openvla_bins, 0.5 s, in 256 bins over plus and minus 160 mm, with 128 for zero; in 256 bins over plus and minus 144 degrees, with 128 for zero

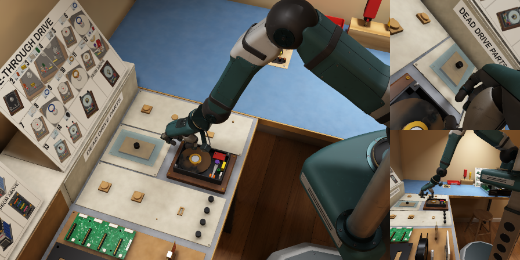R -41 49 1355, 8 55 83, -95 -21 23, 15, tips 17 26 106, 17 69 108, 6 44 74. Base. Camera 1145, 0 -62 -79

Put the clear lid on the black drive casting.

40 119 147 127 127 130 43 128 128 128 128 128 128 128 128 128 128 128 128
